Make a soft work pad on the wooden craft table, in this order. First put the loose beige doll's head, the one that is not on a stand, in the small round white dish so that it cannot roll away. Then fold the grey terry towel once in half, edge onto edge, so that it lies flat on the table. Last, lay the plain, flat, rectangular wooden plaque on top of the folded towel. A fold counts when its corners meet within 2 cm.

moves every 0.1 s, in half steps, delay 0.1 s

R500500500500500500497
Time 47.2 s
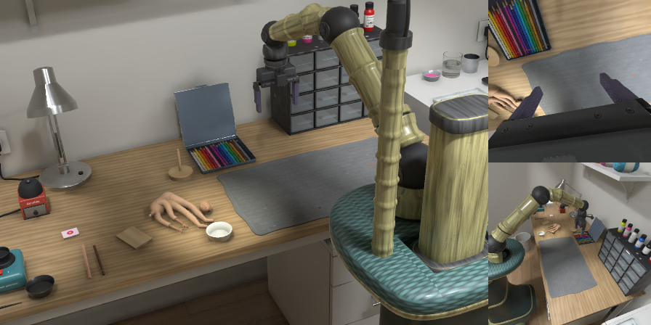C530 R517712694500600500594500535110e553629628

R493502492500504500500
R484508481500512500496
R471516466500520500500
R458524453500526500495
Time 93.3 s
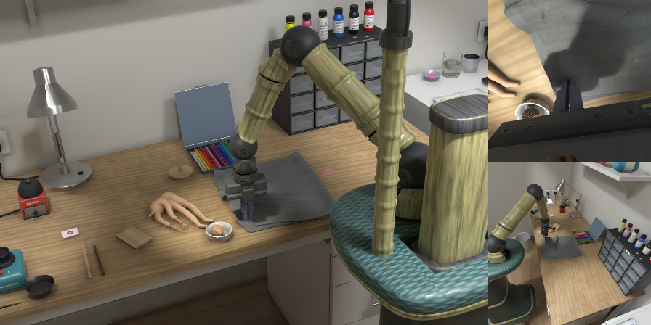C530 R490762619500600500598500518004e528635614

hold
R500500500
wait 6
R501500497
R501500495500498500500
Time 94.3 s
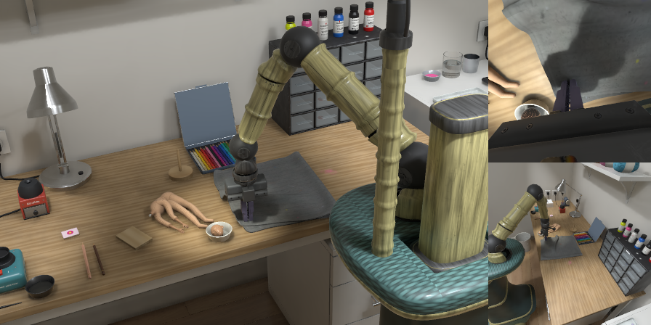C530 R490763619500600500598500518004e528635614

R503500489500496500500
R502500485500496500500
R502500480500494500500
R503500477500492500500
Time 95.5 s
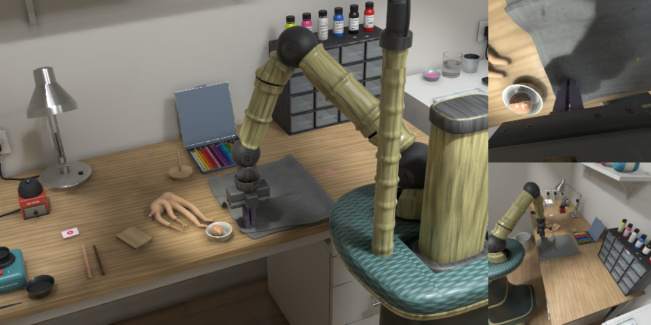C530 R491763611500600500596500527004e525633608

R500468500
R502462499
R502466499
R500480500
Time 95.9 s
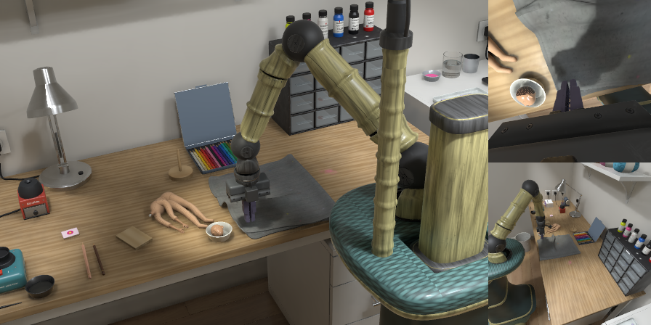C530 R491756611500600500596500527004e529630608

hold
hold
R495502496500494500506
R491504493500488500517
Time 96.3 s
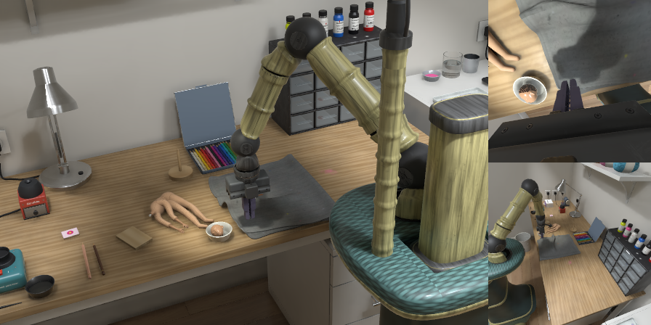C530 R491755611500600500596500527004e530628608

R487506489500480500500
R485508486500474500507
R486512488500476500500
R490518492500482500500
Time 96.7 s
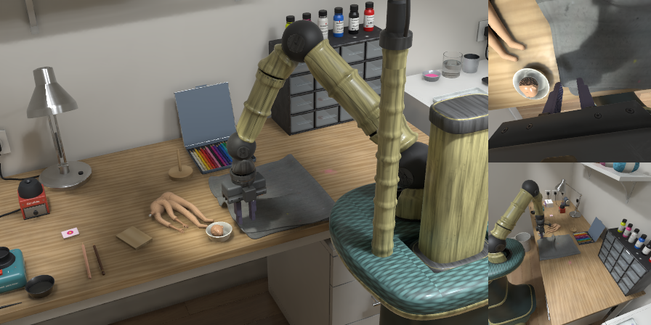C530 R488756608500600500591500542028e529630608

R493524497500490500500
R496526498
R499518498
hold
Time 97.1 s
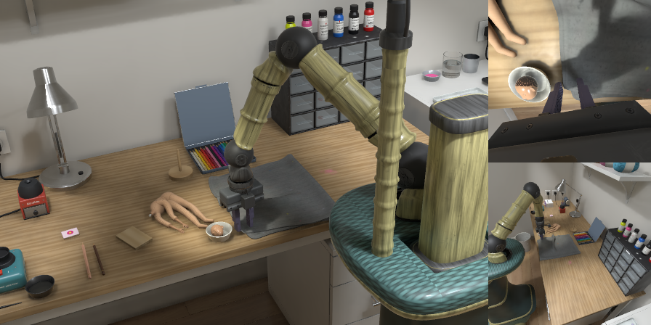C530 R487762607500600500588500548028e525634608

hold
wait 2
R500500500
R500502500
R500504500
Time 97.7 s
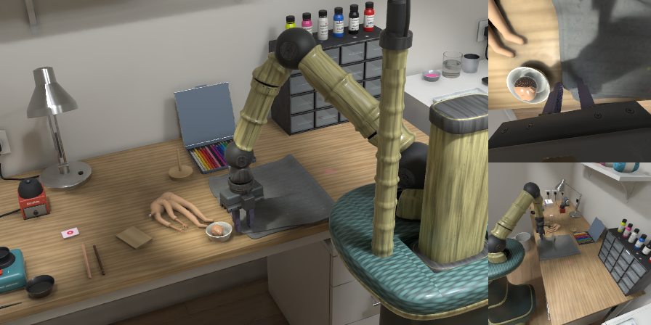C530 R487762607500600500588500548028e524634608

R502504499
hold
R500502500
R500504500
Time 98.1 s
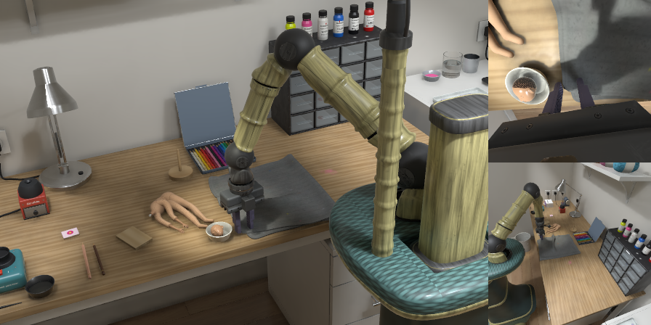C530 R487763607500600500588500548028e524635608

R500504500
R500498500
hold
hold
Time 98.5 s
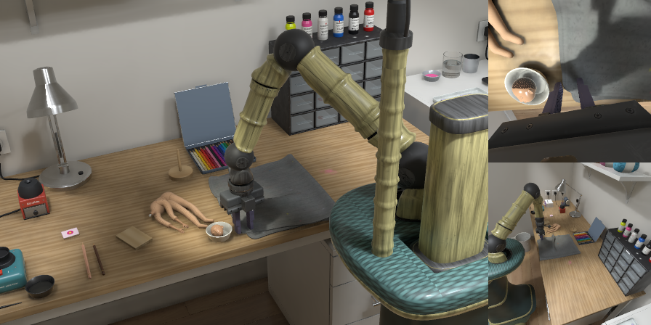C530 R487763607500600500588500548028e524635608

hold
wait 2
R507500503500500500490
R510500506500500500490
R514500508500500500490
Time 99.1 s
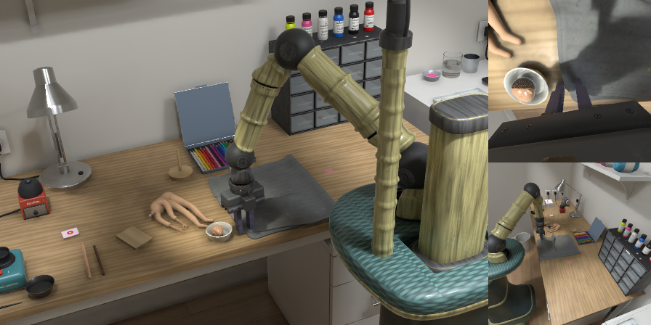C530 R488763608500600500588500548018e524635608

R513500506500500500491
R508500505500500500494
hold
hold
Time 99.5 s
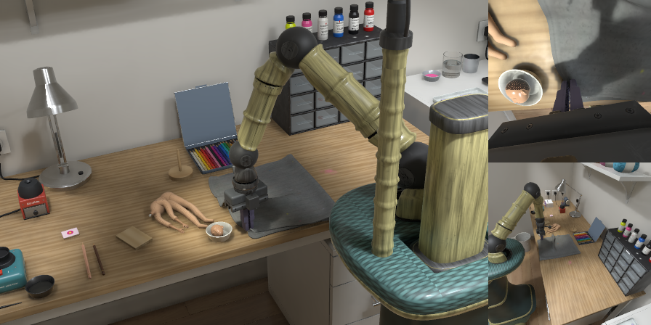C530 R490763609500600500588500548004e525634609

hold
R502494499
R503486501
R504484502
R503484501
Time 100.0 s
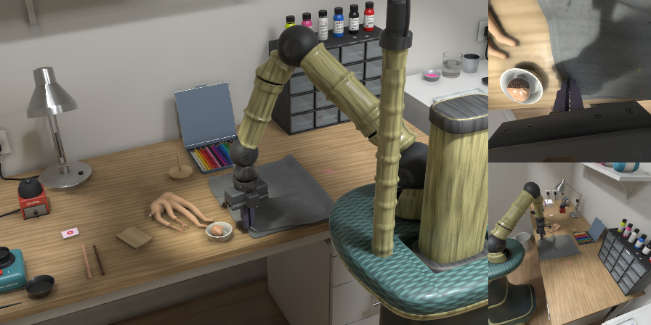C530 R490761609500600500588500548004e526633609

hold
R500496500
hold
hold
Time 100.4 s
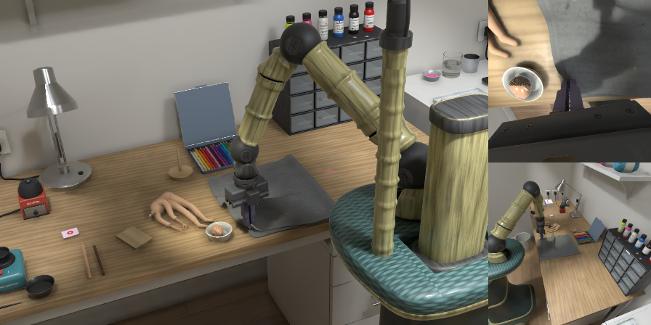C530 R491759609500600500588500548004e528631609

hold
R497508499
R493516497500500500513
R491512493
R490502494
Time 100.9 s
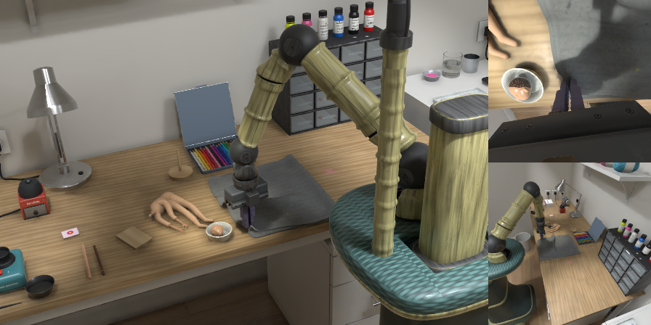C530 R490761609500600500588500548016e526633609

R493498497
R497500499500500500492
R503500501
R507498503500500500486
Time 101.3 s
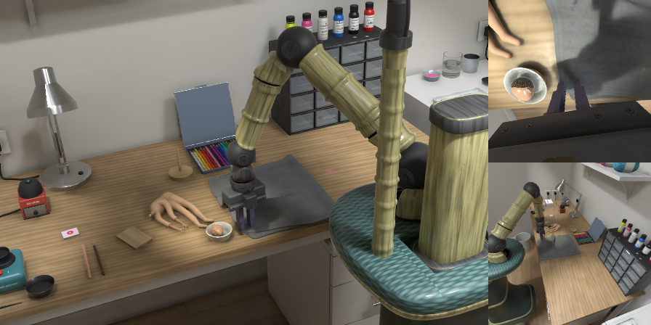C530 R489762608500600500588500548013e525633608

R508498505
R507500503
hold
R503498501
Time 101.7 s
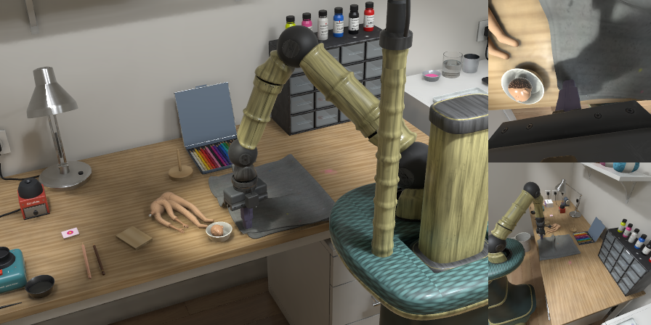C530 R490761609500600500588500548000e526633609

R503492501
R504488502
R503490501
hold
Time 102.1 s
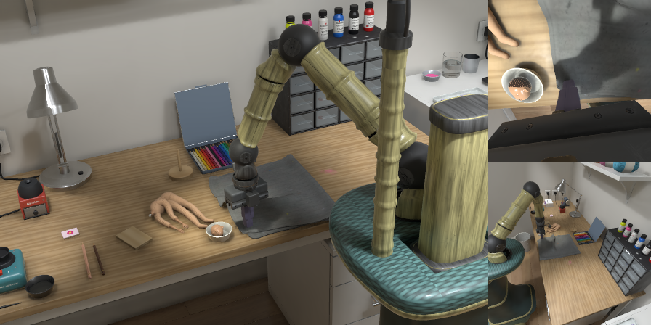C530 R490760609500600500588500548000e527632609

hold
hold
R488504507500504500500
R474506515500510500500
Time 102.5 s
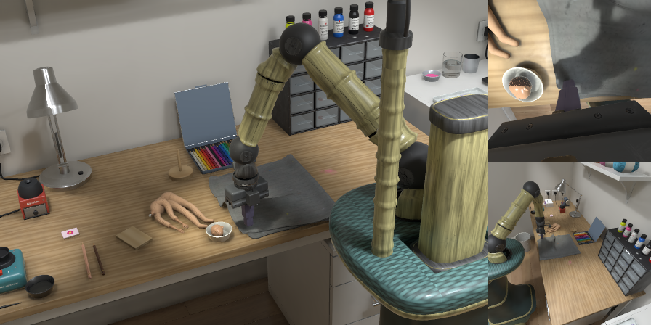C530 R490760609500600500588500547000e527632609

R466508520500514500500
R462508522500514500500
R466508518500512500500
R471506515500510500500
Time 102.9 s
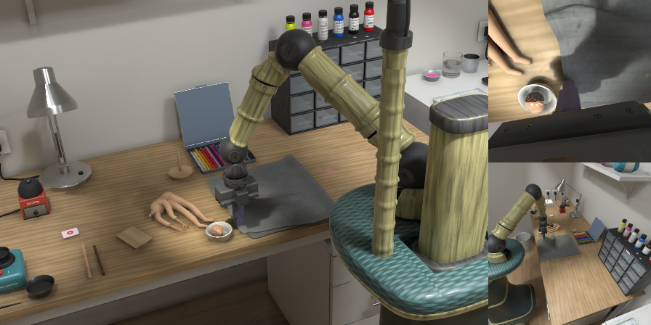C530 R483762614500600500592500539000e525636611

R486504508500506500500
hold
hold
hold
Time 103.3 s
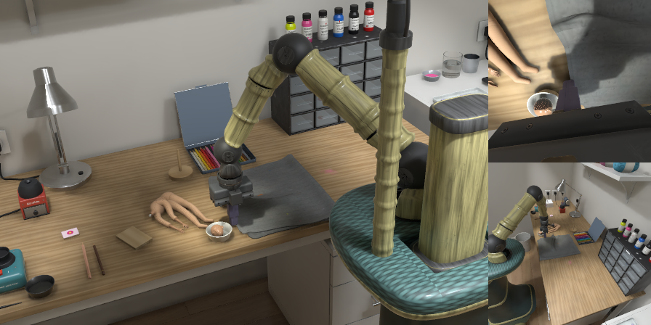C530 R480762615501600500594500535000e523638612

hold
R500500500
R500502500
hold
R500502500
R500504500
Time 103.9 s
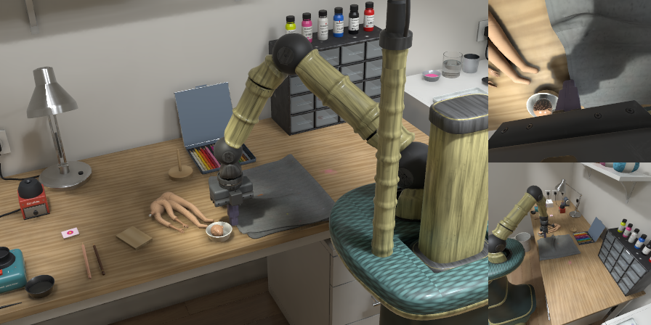C530 R480763615500600500594500535000e523639612

hold
R500502500
R500504500
hold
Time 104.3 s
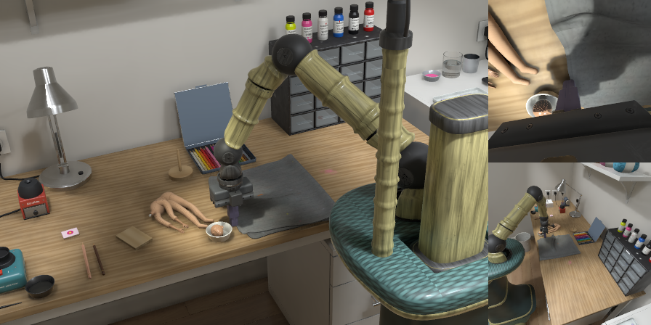C530 R480763615500600500594500535000e523639612

R500498500
hold
hold
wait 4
R502500496
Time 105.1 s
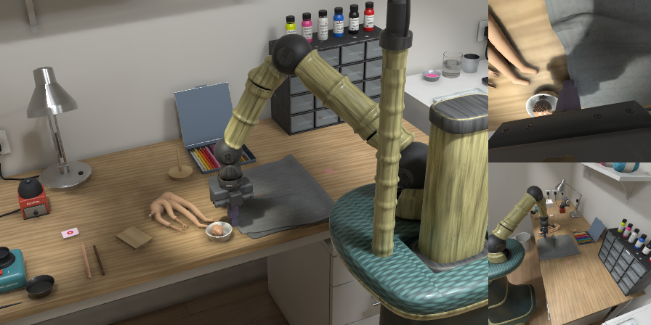C530 R480763615500600500594500535000e523639612

R503500493
R505500488500496500500
R507500484500494500500
R508500479500494500500
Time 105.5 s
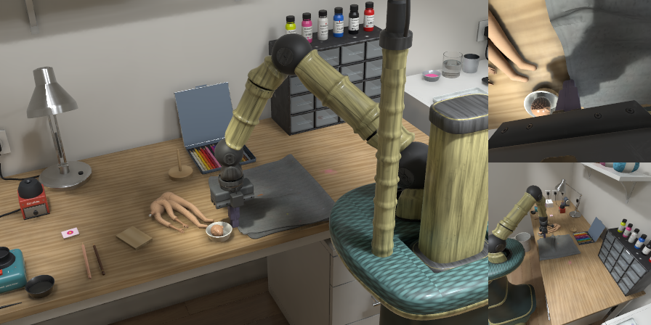C530 R481764613500600500593500537000e523639611

R510500478500494500500
R510500478500494500500
R509500480500494500500
R508500486500494500500
